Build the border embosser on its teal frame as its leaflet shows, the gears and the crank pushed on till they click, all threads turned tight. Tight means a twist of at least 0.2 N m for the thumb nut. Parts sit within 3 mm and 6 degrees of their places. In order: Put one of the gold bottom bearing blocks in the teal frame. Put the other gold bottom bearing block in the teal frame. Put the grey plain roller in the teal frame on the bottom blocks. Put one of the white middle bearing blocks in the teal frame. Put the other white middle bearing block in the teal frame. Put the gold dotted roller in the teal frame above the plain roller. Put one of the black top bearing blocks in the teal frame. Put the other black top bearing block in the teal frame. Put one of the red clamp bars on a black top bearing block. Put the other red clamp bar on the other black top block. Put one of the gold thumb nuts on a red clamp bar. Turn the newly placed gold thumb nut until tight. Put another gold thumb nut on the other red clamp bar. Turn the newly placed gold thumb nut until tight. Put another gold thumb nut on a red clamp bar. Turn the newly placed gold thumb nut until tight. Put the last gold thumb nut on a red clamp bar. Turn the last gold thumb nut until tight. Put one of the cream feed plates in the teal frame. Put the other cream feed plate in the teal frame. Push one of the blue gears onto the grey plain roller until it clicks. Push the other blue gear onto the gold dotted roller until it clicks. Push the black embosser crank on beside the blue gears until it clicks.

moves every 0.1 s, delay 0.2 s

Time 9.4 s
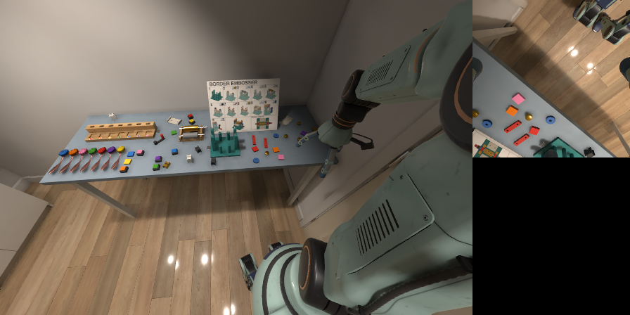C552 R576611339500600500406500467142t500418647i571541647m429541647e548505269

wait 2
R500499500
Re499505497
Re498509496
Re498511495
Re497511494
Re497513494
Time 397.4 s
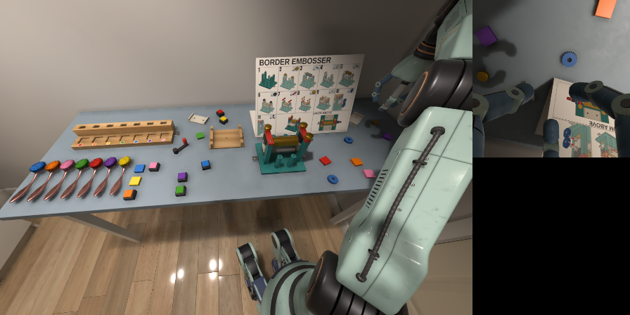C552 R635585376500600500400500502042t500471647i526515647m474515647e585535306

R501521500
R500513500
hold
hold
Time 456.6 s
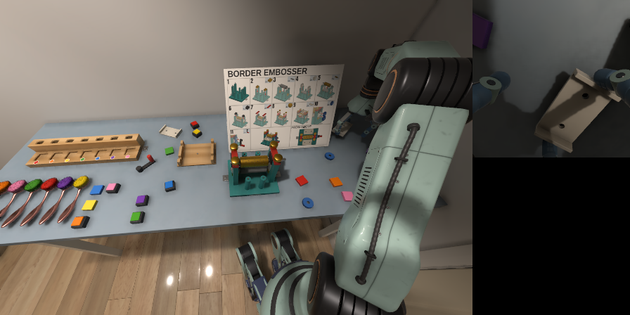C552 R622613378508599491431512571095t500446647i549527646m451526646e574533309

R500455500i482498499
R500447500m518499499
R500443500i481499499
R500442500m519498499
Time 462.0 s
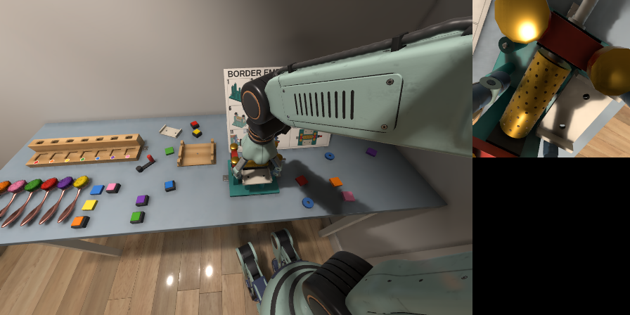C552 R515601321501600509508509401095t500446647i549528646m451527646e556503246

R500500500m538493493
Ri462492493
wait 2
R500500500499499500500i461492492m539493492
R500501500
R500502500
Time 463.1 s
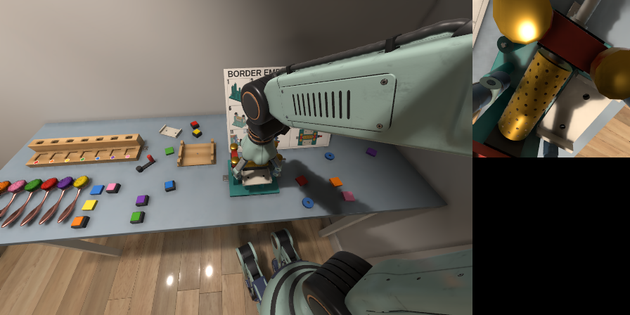C552 R515602320501600508509508401094t500446647i549527646m451527646e555503247

R500504500
Ri459492491m541492491
hold
Ri458492491m542492491
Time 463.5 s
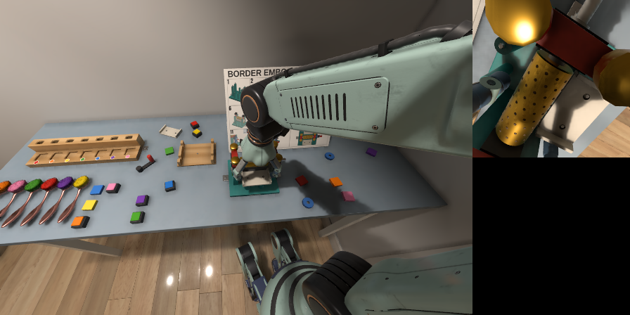C552 R515603320501600508509508401094t500446647i549527646m452527646e555503247

hold
Rt500492500i464496495m536497495
Rt500490500i466497496m534498496
Ri467498497m532499497
Ri468498497m531500497
Ri469499498m530500498
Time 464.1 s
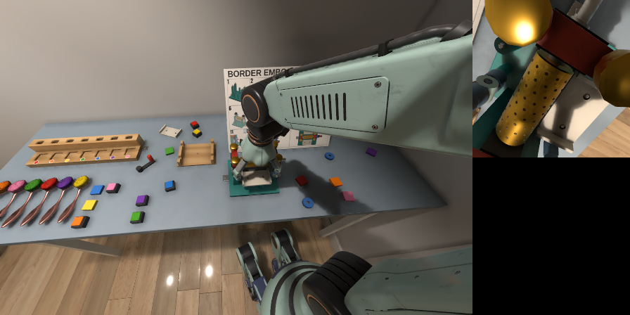C552 R515603321500600508509508401100t500438647i549528647m452528646e555503247

Ri470499498m529500498
R500502499i471499498m527501499
Ri472499498m526501499
Ri473499498m525502499
Ri474499498m523502499
Ri476499498m522503499
Ri477500499m521503499
Ri478500499m520503499
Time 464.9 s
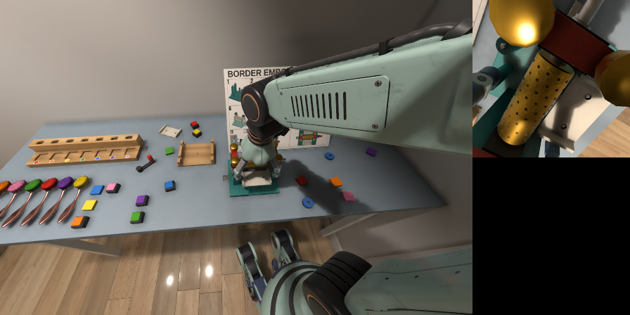C552 R515603321500600508509508401104t500436647i550531647m451531647e555503247

Ri479500499m518504499
Ri480500499m517504499
Ri481501499m515505499
Ri482501499m514505499
Ri484501499m513505499
Ri485501499m512505500
Ri486501499m511505500
Ri487501500m509505500
Ri488502500m508505500
Ri489502500m507505500
Ri491502500m506505500
Ri492502500m505504500
Ri493502500
Ri494503500m504503499
Ri495503500m503503499
Ri496503500m502503499
Ri497503500m502502500
Ri498502500m501502500
Ri499502500
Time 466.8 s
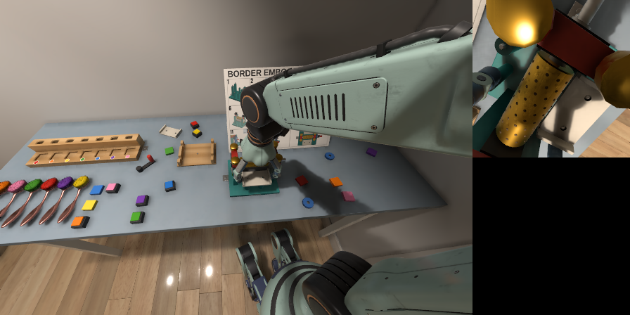C552 R515604320501600508509508401109t500436647i551533647m449536646e555503248

Ri500501500m500501500
Ri500501500
Ri501501500m499500500
Ri502501500m499499500
R500498500t500497500i505502500m494498500
R500488500i505501500m494498500
R500477500i505500500
R500468500
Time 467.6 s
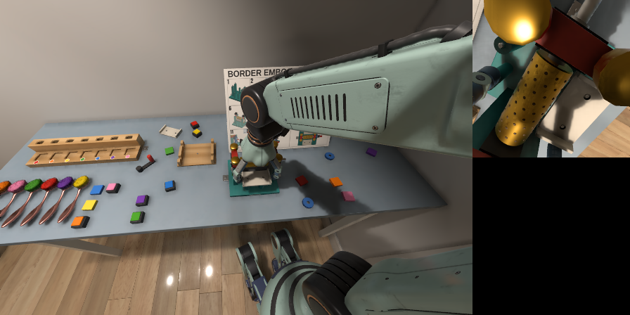C552 R515600320501600508509508401116t500434647i556535647m444534647e556503247

R499461501500502500500
R495454505499510501500
R491455509499520501500
R486467515498530502500
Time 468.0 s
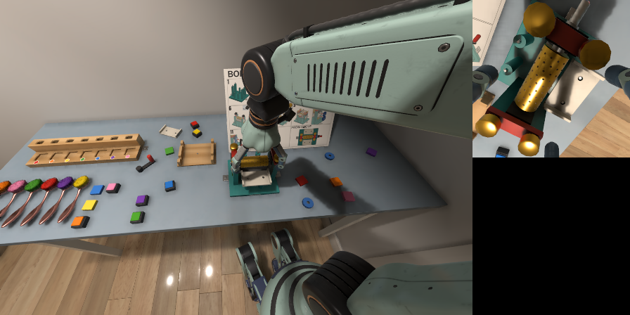C552 R513582322500600508499508400117t500433647i558534647m443534647e558503243

R482482519498538503500
R480493521497541503500
R479498520497541503500
R480500520498540503500
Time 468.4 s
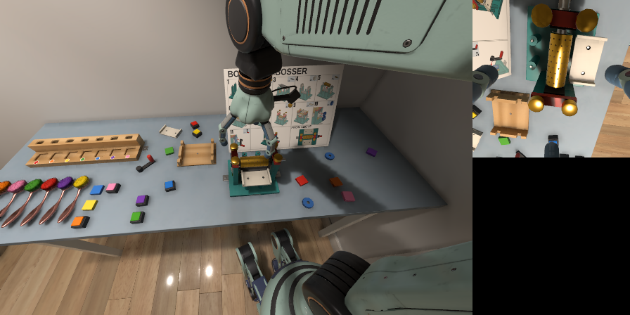C552 R507575329500600505452504412118t500433647i558534647m443534647e553503252

R481500520498541502500
R481500520498541502500
R480500520498540502500
R480500520498540501500
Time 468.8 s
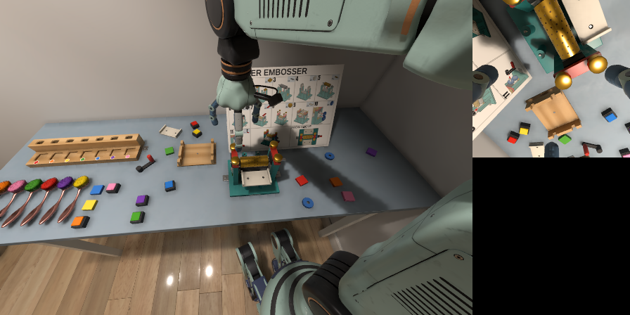C552 R498575337499600501410500456118t500433647i558534647m443534647e546505263

R481500520498541501500
R481501520498541500500
R481500520497541500500
R480500520497540500500
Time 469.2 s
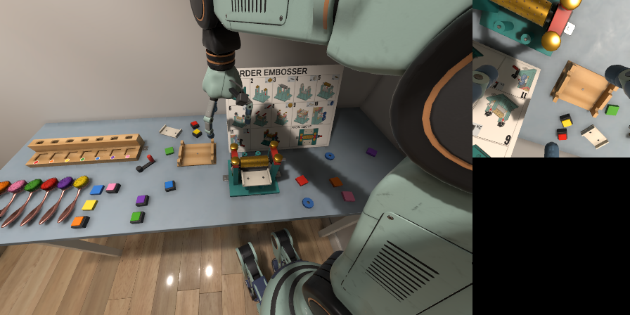C552 R490575346499600499401499516118t500433647i558534647m443534647e539509274

R481500520498540500500
R481500519498540499500
R481500519497540498500
R480501520497540498500
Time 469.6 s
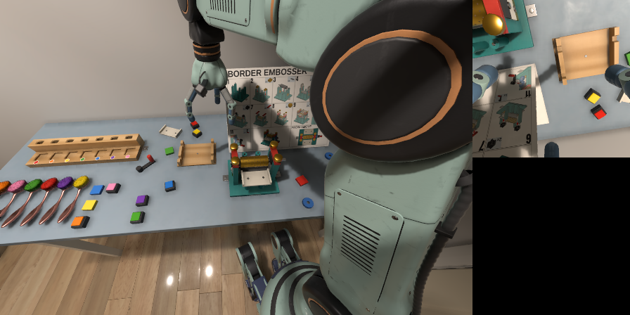C552 R481574354498600495429502570118t500433647i558534647m443534647e531515285

R480501521497540498500
R480501521497541498500
R481503521497539498500
R480507522497536497500
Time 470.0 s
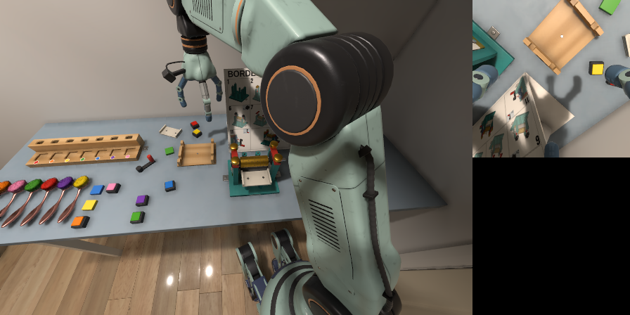C552 R472575363497600491482508598118t500433647i558534647m443534647e522526297

R480511523498532497500
R484524518499521498500
R491539512499509499500
R496540507
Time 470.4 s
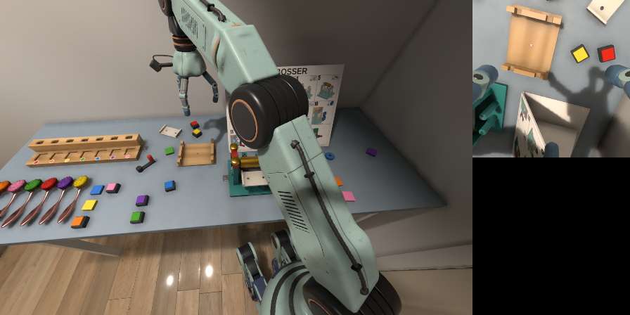C552 R464581372497599489527511596118t500433647i558534647m443534647e512543309

R498534503
R499525501
R500519500
R500511500
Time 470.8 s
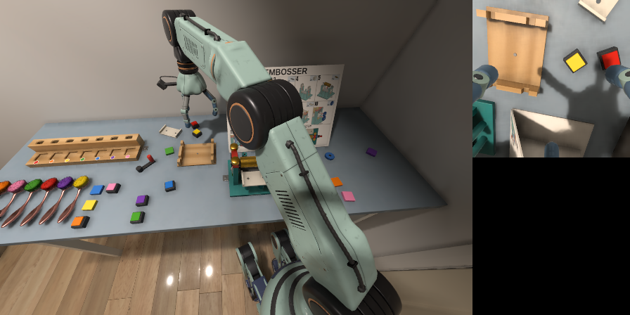C552 R463597374497599488529512595118t500433647i558534647m443534647e513542309

R500504500
hold
hold
hold
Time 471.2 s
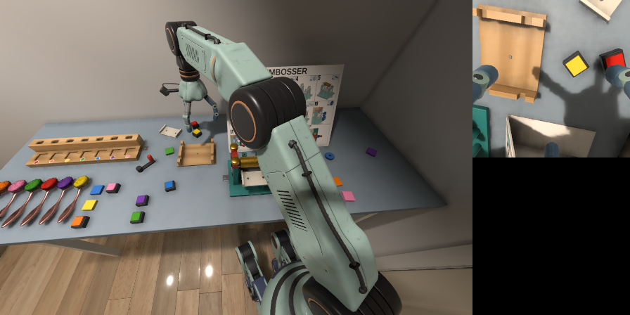C552 R463599374497599488529512595118t500433647i558534647m443534647e513541308

B501503500
B503508500
B506514500
B510521500
B512527500
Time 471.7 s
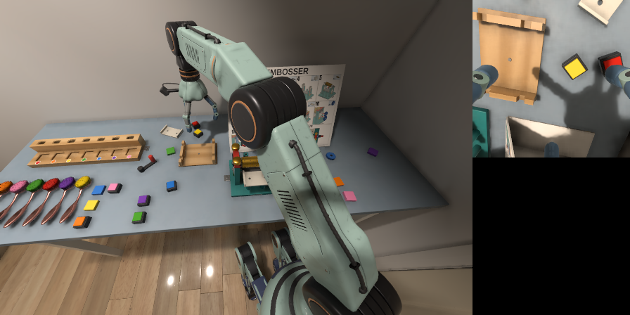C552 R463599374497599489529512595118t500433647i558534647m443534647e513541308

B514530500
B515533500
B515534500
B515533500
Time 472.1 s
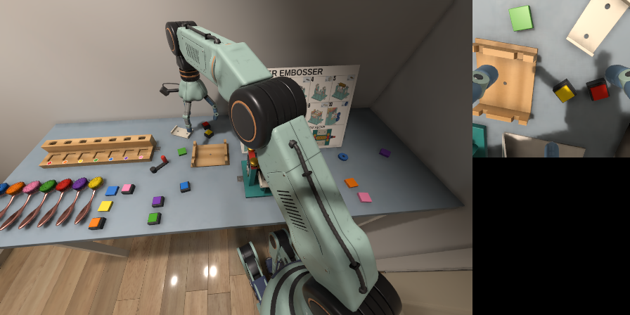C552 R463599374497599489529512595118t500433647i558534647m443534647e515541308

B514532500
B513528500
B511523500
B508518500
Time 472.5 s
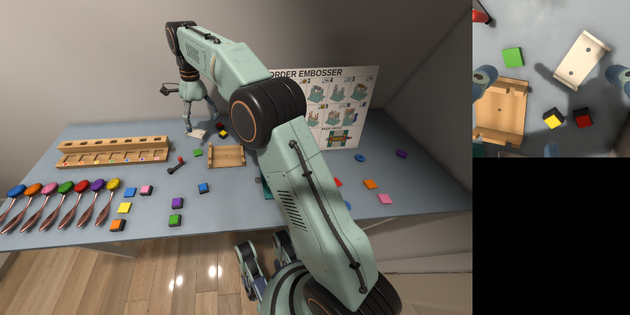C552 R463599374497599489529512595118t500433647i558534647m443534647e514541308

B505512500
hold
hold
hold
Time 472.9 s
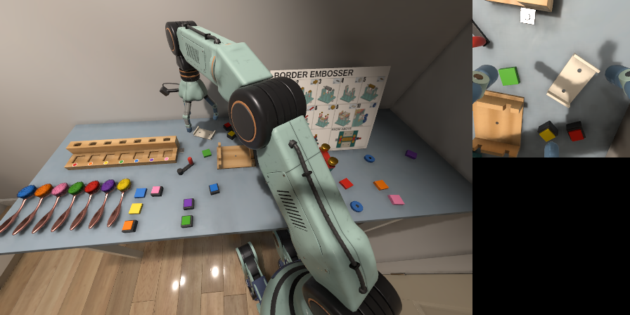C552 R463599374497599489529512595118t500433647i558534647m443534647e513541308

hold
hold
hold
R500506500
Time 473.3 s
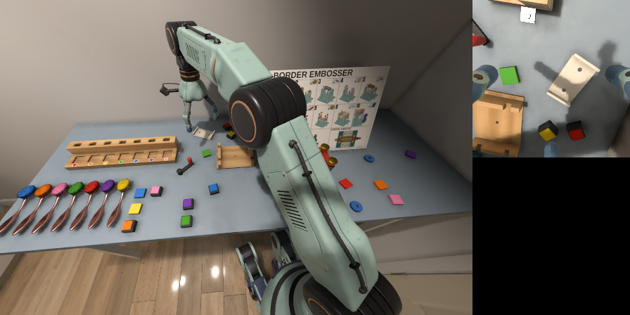C552 R463599374497599489529512595118t500433647i558534647m443534647e513541308

R500512501
R500512501
R499510500
R499505500500500501500
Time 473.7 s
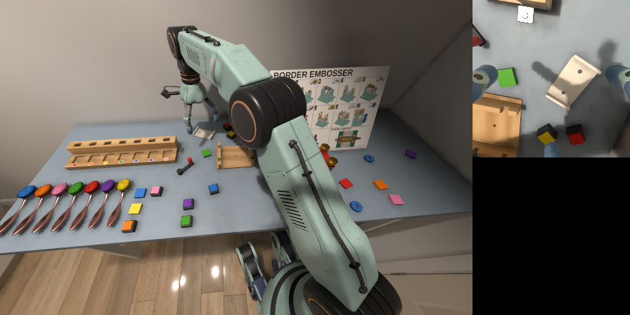C552 R463603374497599489529512595118t500433647i558534647m443534647e513542308

hold
hold
R500500500
R500502500
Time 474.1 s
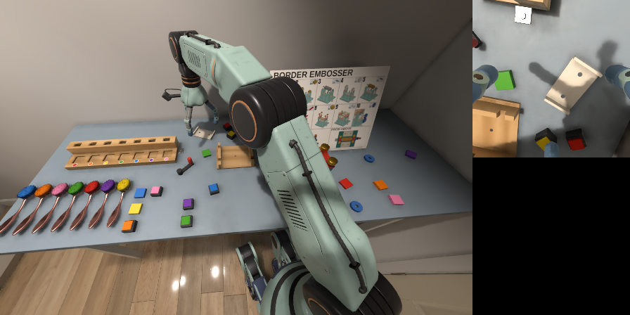C552 R463604374496599488528512595118t500433647i558534647m443534647e514541308

R500509499500501500500
R499518499500502500500
R498525499500502500500
R498527499500502500500
R499523499500502500500
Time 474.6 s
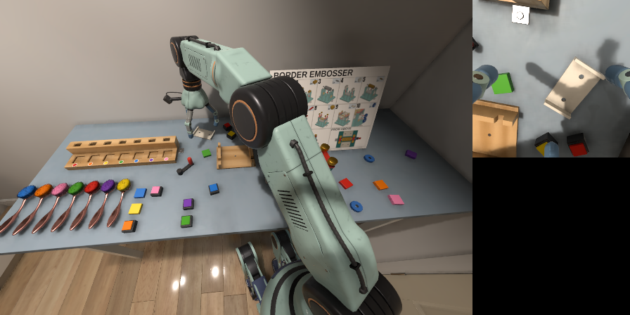C552 R462611374496599488531512594118t500433647i558534647m443534647e513541309

R499517499
R500513500
R500510500
R500507500
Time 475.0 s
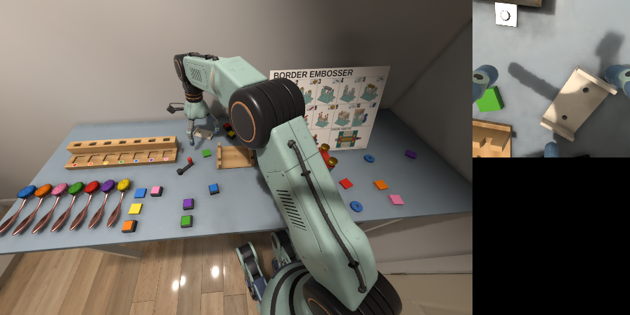C552 R462619373496599488532512594118t500433647i558534647m443534647e513542309

R500505500
hold
hold
Rt500508500i496497500m505496500
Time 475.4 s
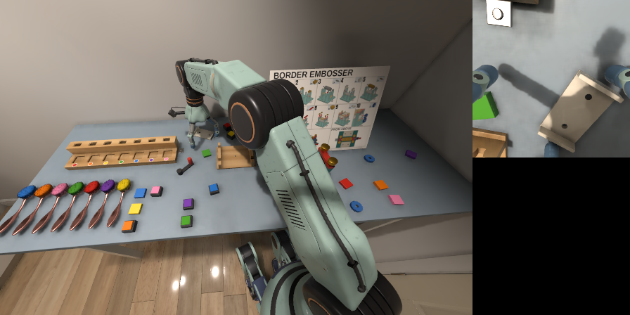C552 R462622373496599488532512594118t500433647i558534647m443534647e513543309

Rt500513500i491494500m510493500
Ri491494500m510494500
Ri492495500m504497500
Rt500495500i499500500
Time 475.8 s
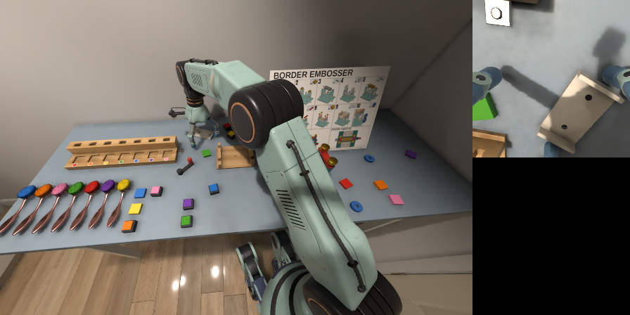C552 R462622373496599488532512594099t500444647i552529647m450529647e513543309

Rt500500501i488494500m513493500
Rt500515499i471485496m531484495
Rt500532495i455475487m546475486
Rt500530494i453477485m546478484
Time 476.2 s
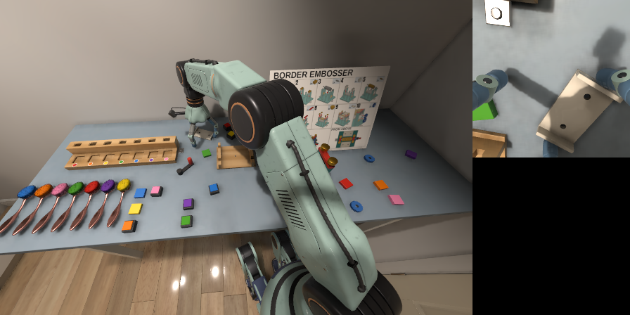C552 R462622373496599488532512594097t500444647i550527647m451526647e513543309

Rt500487500i498504500m499506500
Rt500476503i498512500m498514501
Ri498514500m498517501
Ri498509500m501511500
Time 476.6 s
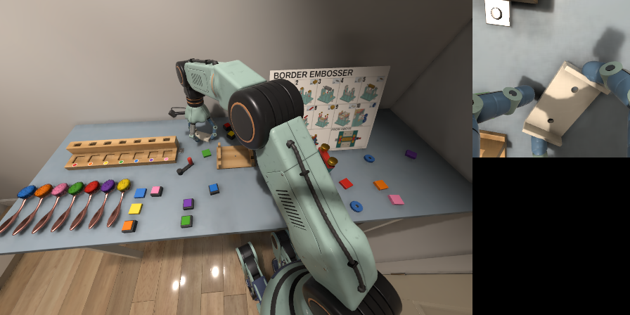C552 R462621373496599489532512594079t500461645i550516646m451515646e513543309

Ri495508500m504509500
Rm505507500
R500498500i494504500m506504500
R500496500i494501500m507500500
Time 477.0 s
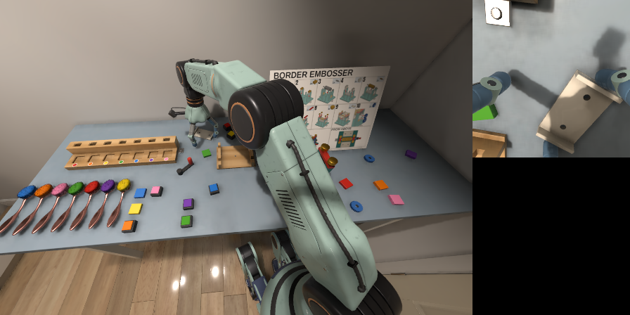C552 R462622373496599488532512594099t500446647i550532646m449532646e513543309

R500494500i493499500m508498500
R500493500i493497500m509497500
R500490500i492496500m509496500
R500489500i492495500m510495500
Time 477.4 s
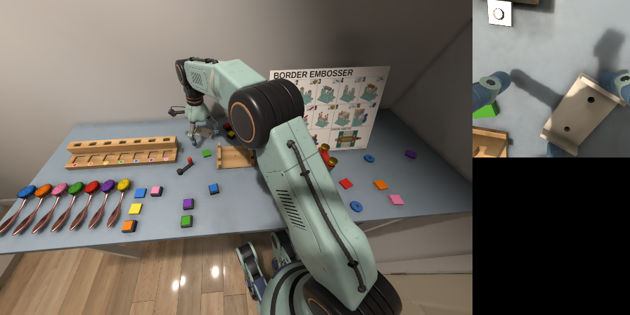C552 R462620373496599489532512594100t500446647i549533646m450534646e513542309

R500493500i491495500m510494500
Ri490495500m510494500
Rm511494500
Ri489496500m511495500
